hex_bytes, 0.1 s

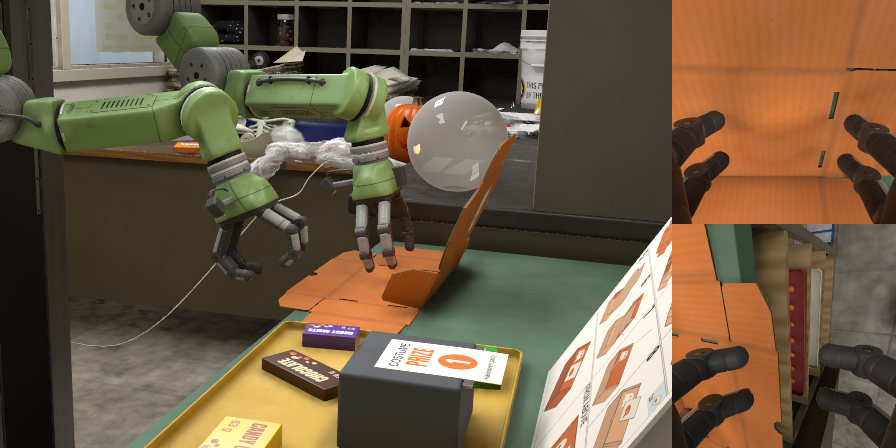R -82 337 1186, 41 91 -10, -86 42 30, 48, tips 18 -32 131, 18 32 130, -18 32 130, -18 -31 131. L 95 331 1296, 23 97 -6, 32 -2 95, 93, tips 18 55 147, 18 -54 147, -18 -54 146, -18 54 147. Base. Camera 369, 1 22 98, 100 -3 0

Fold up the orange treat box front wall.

7C77ED86285F81E7EE9EC8008008008008008008008008008008008007757D38637FB836802437800800800800800800800800800800800800800800800
